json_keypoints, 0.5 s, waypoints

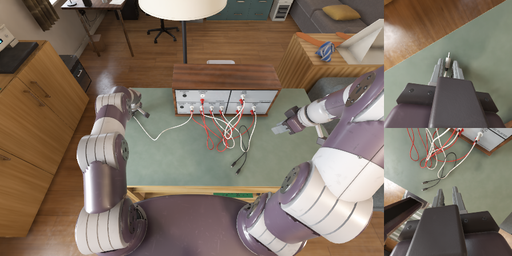R 415 -339 229, 29 24 -93, 64 -77 -1, 24. L 656 342 17, 27 33 -90, 76 -64 -1, 23. Base. Head 0 55. Camera 40 -1 788, 56 0 -83, 0 -100 0
{"right": {"points": [381.1, -368.8, 340.0, 401.4, -322.6, 229.0, 429.3, -356.2, 228.7]}, "left": {"points": [623.2, 302.5, 125.4, 672.2, 328.1, 16.8, 639.0, 356.1, 17.1]}, "base": [0.0, 0.0, 0.000], "head": [-0.001, 0.961]}

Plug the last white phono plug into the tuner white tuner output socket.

{"right": {"points": [381.8, -368.6, 339.9, 402.0, -322.5, 228.8, 429.9, -356.0, 228.5]}, "left": {"points": [623.4, 301.9, 122.7, 663.4, 335.3, 14.1, 647.7, 348.4, 14.3]}}
